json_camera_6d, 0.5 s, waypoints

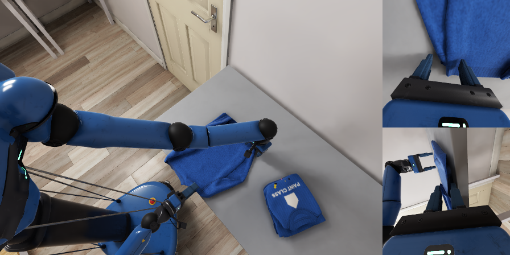R 13 260 941, 76 -49 43, -12 55 83, 24. L 284 93 995, 5 39 92, -62 -71 33, 64. Base. Camera 985, -9 -43 -90
{"right": {"position": [0.013, 0.260, 0.941], "rotation": [0.642, 0.677, -0.359, -0.115, 0.549, 0.828], "gripper": 0.024}, "left": {"position": [0.284, 0.093, 0.995], "rotation": [-0.779, 0.593, -0.205, -0.625, -0.706, 0.334], "gripper": 0.064}, "base": [0.000, 0.000, 0.000]}

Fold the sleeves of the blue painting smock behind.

{"right": {"position": [0.015, 0.261, 0.945], "rotation": [0.642, 0.678, -0.359, -0.115, 0.547, 0.829], "gripper": 0.015}, "left": {"position": [0.284, 0.093, 0.994], "rotation": [-0.779, 0.593, -0.205, -0.625, -0.706, 0.334], "gripper": 0.064}, "base": [0.000, 0.000, 0.000]}
